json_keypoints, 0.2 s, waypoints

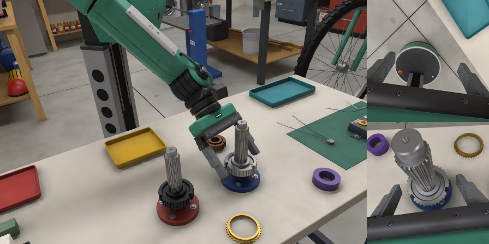R 628 -601 49, 62 -33 -71, -48 -88 0, 96. L 577 -25 257, 0 0 -100, 0 -100 0, 110. Camera 717 -1095 457, -34 79 -52, 93 35 -7
{"right": {"points": [553.4, -561.1, 133.6, 656.0, -550.2, 49.2, 600.6, -652.4, 48.7]}, "left": {"points": [577.4, -25.4, 376.7, 577.2, -90.2, 256.6, 577.2, 39.8, 256.8]}}

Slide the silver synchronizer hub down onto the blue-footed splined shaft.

{"right": {"points": [530.5, -549.4, 158.8, 633.2, -538.5, 74.4, 577.8, -640.7, 73.9]}, "left": {"points": [577.6, -25.7, 376.5, 577.3, -90.4, 256.3, 577.3, 39.6, 256.6]}}
